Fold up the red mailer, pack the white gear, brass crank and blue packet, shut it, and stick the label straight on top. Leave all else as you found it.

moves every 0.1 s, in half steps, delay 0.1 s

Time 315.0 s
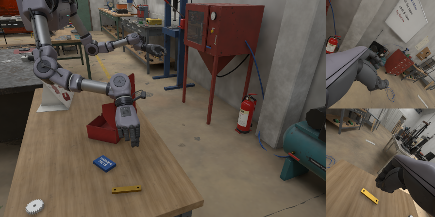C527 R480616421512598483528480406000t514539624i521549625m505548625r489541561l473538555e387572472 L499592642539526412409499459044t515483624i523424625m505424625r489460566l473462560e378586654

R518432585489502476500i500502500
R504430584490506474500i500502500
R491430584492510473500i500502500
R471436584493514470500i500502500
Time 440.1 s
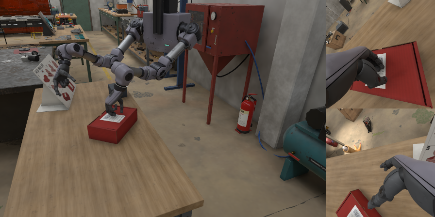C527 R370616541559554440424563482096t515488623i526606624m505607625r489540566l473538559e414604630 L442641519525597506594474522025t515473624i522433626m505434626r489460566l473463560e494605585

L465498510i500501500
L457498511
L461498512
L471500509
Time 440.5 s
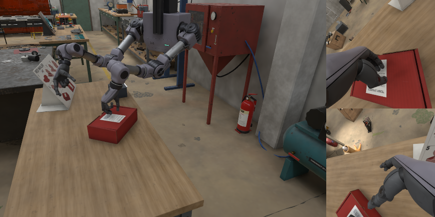C527 R369615541559554440424563482096t515488623i526606624m505607625r489540566l473538559e414604630 L435640521525597506594474521024t515473624i522433626m505433625r489460566l473463560e490600586

L485508505
L495514503
L500518500
L500518500
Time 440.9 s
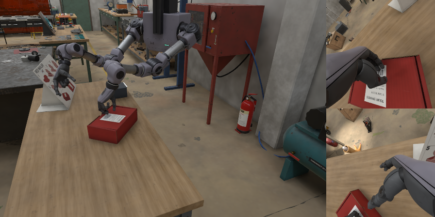C527 R369615541559554440424563482096t515488623i526606624m505607625r489540566l473538559e414604630 L432642522525597506594474521024t515473624i522434626m505433625r489460566l473463560e489600586

L500512500
hold
Li500497500
hold
Li500496501
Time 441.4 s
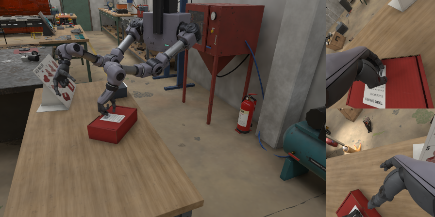C527 R369615541559554440424563482096t515488623i526606624m505607625r489540566l473538559e414604630 L431643522525597505594475521023t515473624i522436625m505434625r489460566l473463560e489600586

Lm500499501
Li500496501
Li500495501
hold
Li500495502m500498501
Li500494502
hold
hold
Li501493501
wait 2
Li501492502
hold
L503510501
L503514501
L503516501
Li501490501m500498501
L505510502i501489502
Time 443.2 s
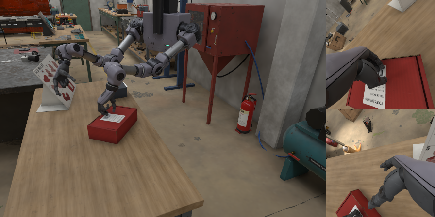C527 R369615541559554440424563482096t515488623i526606624m505607625r489540566l473538559e414604630 L431643522524597505594475521022t515473624i522436625m505435625r489460566l473463560e489600586

L505500502
L505492502i501489502m500497501
L503484501m500498501
L497486493m500501499
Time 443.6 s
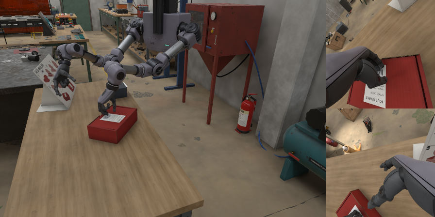C527 R370616541559554440424563482096t515488623i526606624m505607625r489540566l473538559e414604630 L432642522525597506594474521029t515473624i523426627m505432626r489460566l473463560e489600586

L493490481i500505499
L491496467i499508499
L489498457m500501500
L486498456
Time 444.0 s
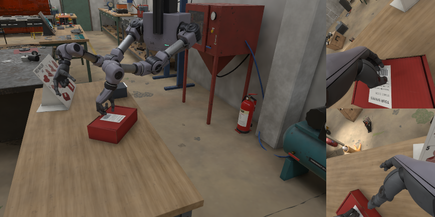C527 R369615541559554440424563482096t515488623i526606624m505607625r489540566l473538559e414604630 L430641516526596506594474521025t515473624i522432626m505433625r489460566l473463560e488592580

L489498463
L493504477i500501500
L498516490
L499522498
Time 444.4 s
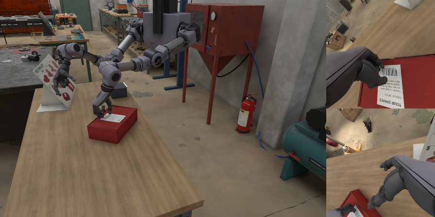C527 R369615541559554440424563482096t515488623i526606624m505607625r489540566l473538559e414604630 L428641511525597506594474521024t515473624i522433626m505434625r489460566l473463560e488582574

L500524500
L500516500
L503514501
L505502502i500495501m500498501
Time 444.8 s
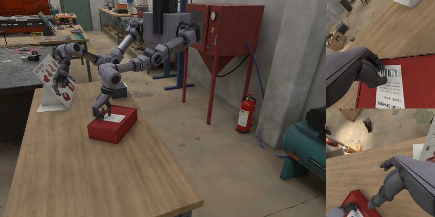C527 R369615541559554440424563482096t515488623i526606624m505607625r489540566l473538559e414604630 L427644511525597506594475521021t515473624i522438624m505436624r489460566l473463560e488581574

L507484501m500497501
L511478499i501494501
L515484495i500499500
L530496493i500501500
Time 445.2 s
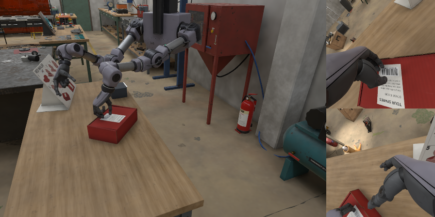C527 R369615541559554440424563482096t515488623i526606624m505607625r489540566l473538559e414604630 L430640510525597506594474521026t515473624i522432626m505433625r489460566l473463560e489584574

L543500489m500501500
L543500489
L535500490
L522504494
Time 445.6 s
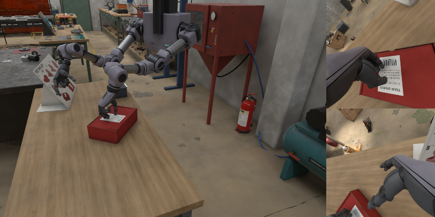C527 R370615541559554440424563482096t515488623i526606624m505607625r489540566l473538559e414604630 L438640508525597505594474521024t515473624i522433626m505434625r489460566l473463560e493592574

L510514498
L502520499
L500522500
L500516500
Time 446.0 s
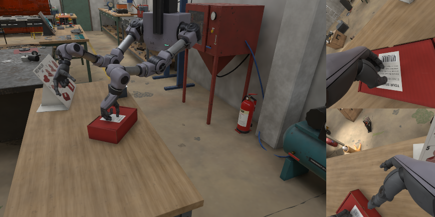C527 R369615541559554440424563482096t515488623i526606624m505607625r489540566l473538559e414604630 L438643507525597506594475521023t515473624i522436625m505435625r489460566l473463560e493593574

Lm500499500
L505502502i500496501
L505486502i500495501m500497501
L511482499i500495501
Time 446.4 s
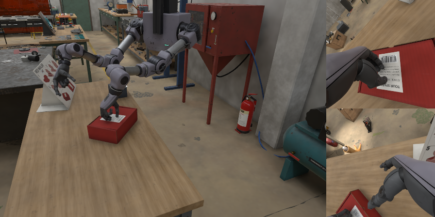C527 R369616541559554440424563482096t515488623i526606624m505607625r489540566l473538559e414604630 L439642508525597506594474521024t515473624i522434625m505434625r489460566l473463560e493593574

L515484495i500499500
L529496491i500501500
L541498488m500501500
L543500489
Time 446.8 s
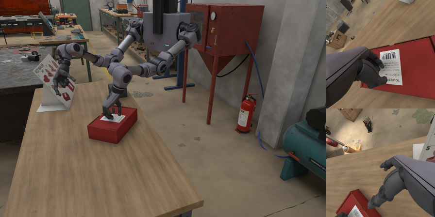C527 R369615541559554440424563482096t515488623i526606624m505607625r489540566l473538559e414604630 L444640506525597506594474521025t515473624i522433625m505433626r489460566l473463560e496596574

L535500490
L522504494
L509512496
L502520499
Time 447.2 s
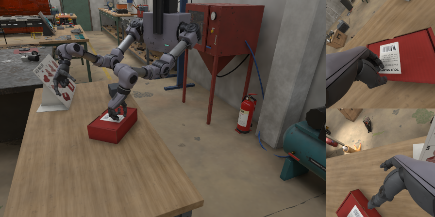C527 R369615541559554440424563482096t515488623i526606624m505607625r489540566l473538559e414604630 L449641504525597506594474521024t515473624i522433625m505434625r489460566l473463560e499599573

L498522501
L500516500
Lm500498500
Li500496501
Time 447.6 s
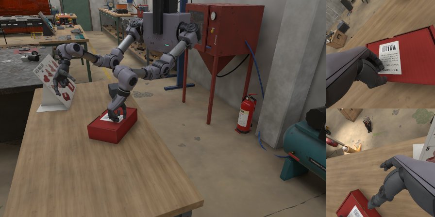C527 R369615541559554440424563482096t515488623i526606624m505607625r489540566l473538559e414604630 L449643504524597505594475521022t515473624i522437624m505435624r489460566l473463560e499599573

Li500495502m500496501
Li501494502
Li501493502m500496502
Li501492502
Lm500496502
L505514502i501491502
Li501490502m500496502
hold
Li501489502m500495502
Li501488502
hold
Li501487503m500495503
hold
Li501487503m500495503
Li501486502
L504506503t500503500i502483502m500492502
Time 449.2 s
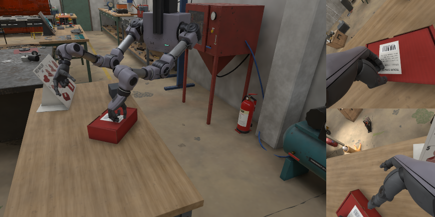C527 R369615541559554440424563482096t515488623i526606624m505607625r489540566l473538559e414604630 L449643504524597505595475521023t515473624i522436625m505434625r489460566l473463560e499599573

L504488503t500506500i502478501m500487502
L507470497500498500500t500509500i502476500m500483501
L520462482499492503500t500510500i502482498m500489499
L539460462494484507500t500511500i500498499m500494498
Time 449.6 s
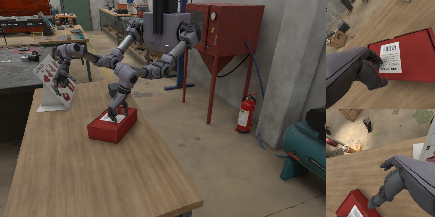C527 R369615541559554440424563482096t515488623i526606624m505607625r489540566l473538559e414604630 L451638503524597506594476523053t515481624i524410625m505418627r489460566l473463560e500598572

L559468446492474511500t500511500i500502500m500495499
L571472440489468514500t500511500i500501500m500493499
L577472437485466516500t500511500i500495500m500491500
L579468438484468518500t500511500i501492500m500490500
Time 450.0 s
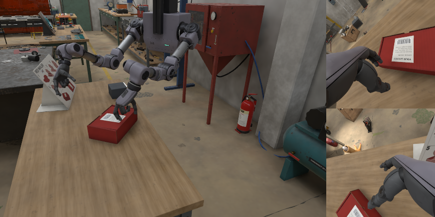C527 R369615541559554440424563482096t515488623i526606624m505607625r489540566l473538559e414604630 L464631491514599502589487544070t515495624i524410625m505410625r489460566l473463560e510603568

L584464443483470517500t500512500i501490500m500490500
L585458447482470517500t500511499i501491500m500490500
L586454453482472517500t500509499m500490500
L583450461482474517500i501495499
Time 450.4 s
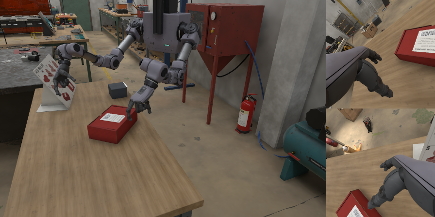C527 R369615541559554440424563482096t515488623i526606624m505607625r489540566l473538559e414604630 L480623479501600491578504562096t515509624i526398625m505397626r489460566l473463560e524609565

L580446467480476518500t500503499
L570448476481480516500
L562450482484484512500
L545460488489490510500
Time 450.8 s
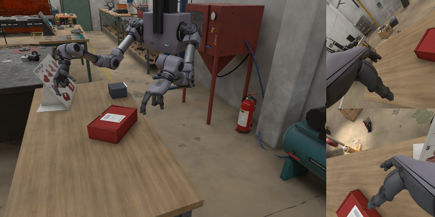C527 R370615541559554440424563482096t515488623i526606624m505607625r489540566l473538559e414604630 L495611473492597478566522572096t515512623i526395624m505393626r489460566l473463560e538612564

L523478493
L505494497498498501500
hold
hold
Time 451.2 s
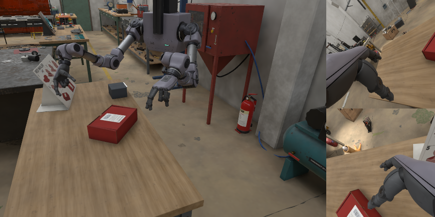C527 R369615541559554440424563482096t515488623i526606624m505607625r489540566l473538559e414604630 L498609472491596475564525573096t515512623i526395624m505393626r489460566l473463560e541612564

hold
hold
hold
L500500500
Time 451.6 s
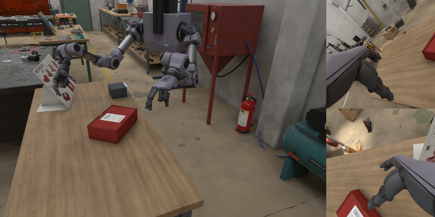C527 R369615541559554440424563482096t515488623i526606624m505607625r489540566l473538559e414604630 L498609472491596475564525573096t515512623i526395624m505393626r489460566l473463560e541612564

hold
hold
hold
hold
